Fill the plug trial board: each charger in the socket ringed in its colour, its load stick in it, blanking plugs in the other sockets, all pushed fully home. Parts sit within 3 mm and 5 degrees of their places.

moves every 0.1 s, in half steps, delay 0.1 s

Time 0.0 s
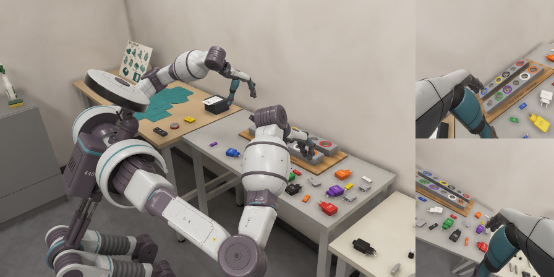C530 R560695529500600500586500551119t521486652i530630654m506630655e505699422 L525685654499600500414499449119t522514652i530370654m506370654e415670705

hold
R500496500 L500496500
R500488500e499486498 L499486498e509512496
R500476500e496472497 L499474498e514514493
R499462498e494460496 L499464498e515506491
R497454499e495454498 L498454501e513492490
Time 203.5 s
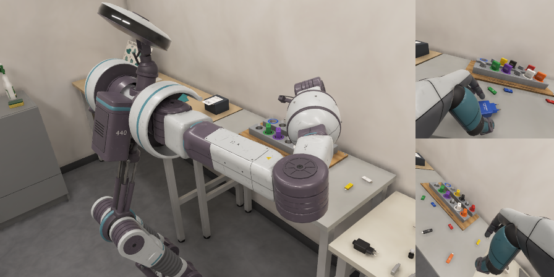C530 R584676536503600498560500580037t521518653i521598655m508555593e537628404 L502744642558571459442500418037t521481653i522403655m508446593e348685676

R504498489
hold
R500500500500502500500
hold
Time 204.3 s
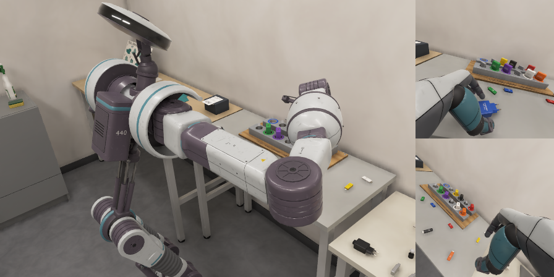C530 R585675532501600499561500579037t521518653i521598655m508555593e534627402 L502744642558571459442500418037t521481653i522403655m508446593e348685676

L508522516500502500500
L505534511
L503532505
L501524502
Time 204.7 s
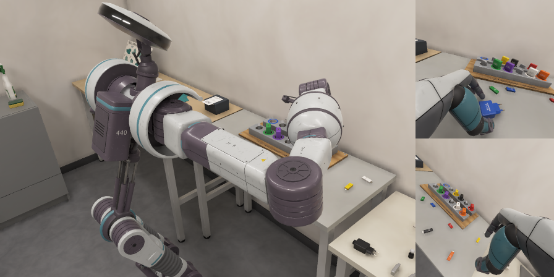C530 R585675533501600499561500579037t521518653i521598655m508555593e534627402 L504750645557571459441500419037t521481653i522403655m508446593e349687675

L500512500
hold
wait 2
Lt500495500i500504500
Lt500494500i500505500
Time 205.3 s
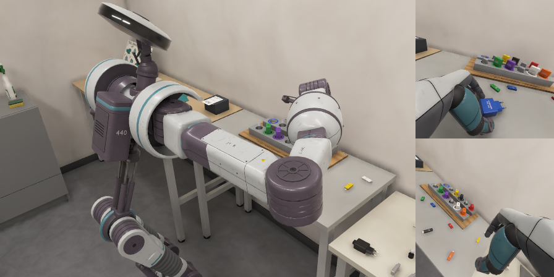C530 R585675532501600499561500579037t521518653i521598655m508555593e534627402 L504751645557571459442500419036t521481653i522404655m508446593e349688675

Lt500494500i500506500
Lt500496500i500506500
Lt500496500i501507500
Li501507500
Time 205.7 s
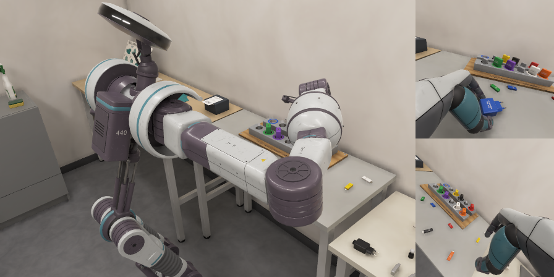C530 R585675532501600499561500579037t521518653i521598655m508555593e534627402 L504751645557571459442500419027t521475653i522410655m508446593e349688675

Lt500496500i501507500
Lt500496499i500506499m500500499
Lt501486497i502514496m500500496
Lt502477494i503523493
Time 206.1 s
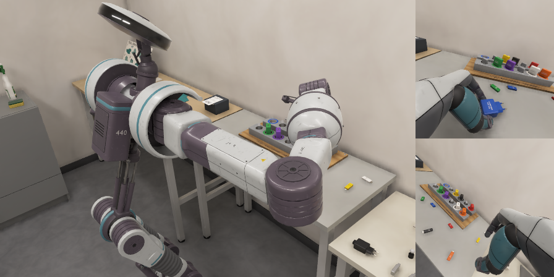C530 R585675532501600499561500579037t521518653i521598655m508555593e534627402 L504751645557571459442500419024t521474653i522414655m508446592e349688675

Lt503475494i504523493m500500496
Lt503474494i504524493m500500496
Lt502475494m500500496
Lm500500496
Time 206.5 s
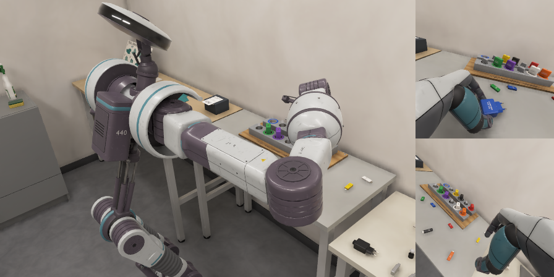C530 R585675532501600499561500579037t521518653i521598655m508555593e534627402 L504751645557571459442500419022t521473653i523415655m508445587e349688675

Lm500500496
hold
L504494503503504501500t503475494m500500496
L507486506504508503500
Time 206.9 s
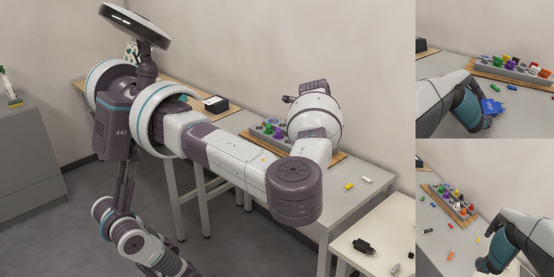C530 R585675532501600499561500579037t521518653i521598655m508555593e534627402 L504751645557571459441500419022t521473653i523415655m509445583e349688675

L514476511506514508500m500499497
L523472516508522512500
R502500499 L532464527514534516500e549450548
L540462534519544517500e556456544
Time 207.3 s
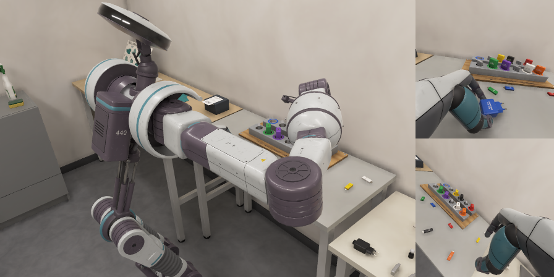C530 R585675532501600499561500579037t521518653i521598655m508555593e534627402 L507747647548576456432500426023t521473653i523415655m509444579e353683680

L546456536522550518500e562470537
L547456535524552518500e566486529
L547456535526552517500e572490526
L549456534528554513500
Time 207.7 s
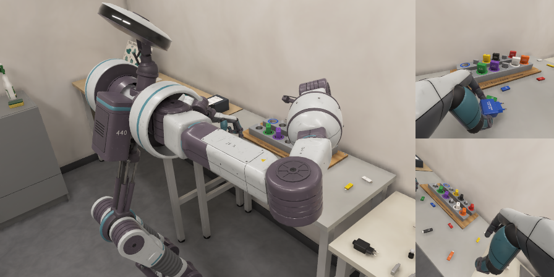C530 R585675532501600499561500579037t521518653i521598655m508555593e534628402 L514740654523587457412501453023t521473653i523415655m509444579e365677687

L552456535531556510500
R500500500 L551458534533558509500
L549460534534556506500
L547460535534556502500
